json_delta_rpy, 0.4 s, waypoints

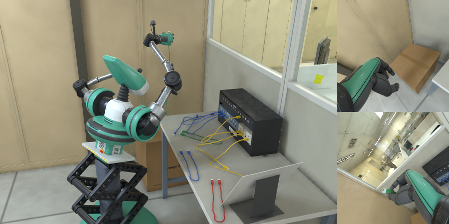R 590 110 1394, 76 65 -4, 65 -76 -6, 2, tips 14 35 125, 16 57 126, 6 45 63, -10 43 56, -22 41 51. L 490 345 962, 14 -17 -98, -76 -65 0, 14, tips 15 -27 124, 15 -68 126, 6 -43 74, -10 -40 66, -21 -39 59. Base. Camera -875 -1395 1776, 64 65 -41, 72 -70 0

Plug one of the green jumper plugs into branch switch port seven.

{"right": {"position": {"x": -0.1, "y": 0.1, "z": 0.1}, "grip": 0.00, "thumb": {"thumb_x": 3.0, "thumb_y": 26.0, "thumb_z": -10.0}, "index": {"index_x": 4.6, "index_y": -26.1, "index_z": -12.0}, "middle": {"middle_x": 0.0, "middle_y": 0.0, "middle_z": -0.2}, "ring": {"ring_x": -0.1, "ring_y": 0.3, "ring_z": -0.2}, "little": {"little_x": 0.7, "little_y": -0.9, "little_z": 0.6}}, "left": {"position": {"x": -0.1, "y": 0.0, "z": 0.1}, "thumb": {"thumb_x": 0.1, "thumb_y": 0.2, "thumb_z": 0.0}, "index": {"index_x": -0.2, "index_y": -0.3, "index_z": -0.1}, "middle": {"middle_x": -0.1, "middle_y": -0.1, "middle_z": 0.2}, "ring": {"ring_x": 0.0, "ring_y": 0.0, "ring_z": -0.3}, "little": {"little_x": 0.3, "little_y": 0.0, "little_z": 0.0}}}
